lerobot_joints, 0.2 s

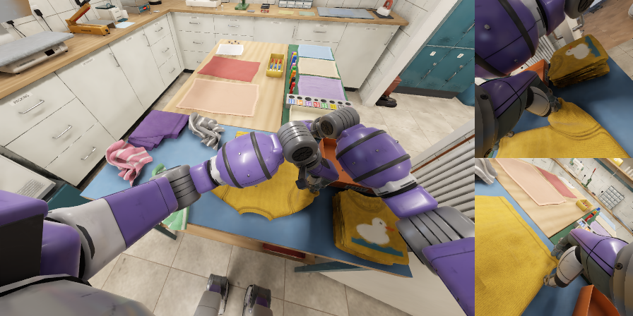R joints 60 29 -45 84 38 -64 17, 586 -125 29, 1 0 -100, 94 35 1, 46, tips 15 16 124, 21 77 126, 4 78 126, -13 78 122. L joints 57 4 -59 98 43 -76 -6, 381 -162 58, 0 0 -100, -26 97 0, 0, tips 13 -46 123, 22 -47 124, 6 -53 127, -12 -47 122. Torso joints 497. Base. Camera 121 16 501, 58 13 -80, 21 -98 0
{"right_j1.pos": 59.6, "right_j2.pos": 28.6, "right_j3.pos": -45.0, "right_j4.pos": 84.3, "right_j5.pos": 37.6, "right_j6.pos": -63.5, "right_j7.pos": 16.6, "right_grip.pos": 48, "right_thumb_x.pos": 15.1, "right_thumb_y.pos": 16.3, "right_thumb_z.pos": 124.1, "right_index_x.pos": 21.1, "right_index_y.pos": 77.4, "right_index_z.pos": 125.6, "right_middle_x.pos": 4.2, "right_middle_y.pos": 77.6, "right_middle_z.pos": 125.7, "right_ring_x.pos": -12.6, "right_ring_y.pos": 77.6, "right_ring_z.pos": 121.8, "left_j1.pos": 57.3, "left_j2.pos": 4.3, "left_j3.pos": -59.1, "left_j4.pos": 98.4, "left_j5.pos": 43.5, "left_j6.pos": -76.2, "left_j7.pos": -5.9, "left_grip.pos": 0, "left_thumb_x.pos": 13.3, "left_thumb_y.pos": -45.6, "left_thumb_z.pos": 123.1, "left_index_x.pos": 21.6, "left_index_y.pos": -46.6, "left_index_z.pos": 124.4, "left_middle_x.pos": 5.7, "left_middle_y.pos": -53.0, "left_middle_z.pos": 127.4, "left_ring_x.pos": -12.5, "left_ring_y.pos": -47.2, "left_ring_z.pos": 121.9, "t1.pos": 496.8, "forward.pos": 0.0, "left.pos": 0.0, "turn_left.pos": 0.0}

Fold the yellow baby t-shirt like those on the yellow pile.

{"right_j1.pos": 59.0, "right_j2.pos": 28.3, "right_j3.pos": -45.2, "right_j4.pos": 83.7, "right_j5.pos": 36.8, "right_j6.pos": -62.8, "right_j7.pos": 16.9, "right_grip.pos": 49, "right_thumb_x.pos": 14.7, "right_thumb_y.pos": 15.6, "right_thumb_z.pos": 124.4, "right_index_x.pos": 21.5, "right_index_y.pos": 78.0, "right_index_z.pos": 125.5, "right_middle_x.pos": 3.4, "right_middle_y.pos": 78.2, "right_middle_z.pos": 126.2, "right_ring_x.pos": -12.6, "right_ring_y.pos": 78.3, "right_ring_z.pos": 121.8, "left_j1.pos": 57.3, "left_j2.pos": 4.3, "left_j3.pos": -59.1, "left_j4.pos": 98.4, "left_j5.pos": 43.5, "left_j6.pos": -76.2, "left_j7.pos": -5.9, "left_grip.pos": 0, "left_thumb_x.pos": 20.7, "left_thumb_y.pos": -81.6, "left_thumb_z.pos": 100.9, "left_index_x.pos": 17.8, "left_index_y.pos": -25.1, "left_index_z.pos": 112.5, "left_middle_x.pos": 4.7, "left_middle_y.pos": -36.9, "left_middle_z.pos": 118.2, "left_ring_x.pos": -12.5, "left_ring_y.pos": -47.4, "left_ring_z.pos": 121.9, "t1.pos": 496.8, "forward.pos": 0.0, "left.pos": 0.0, "turn_left.pos": 0.0}
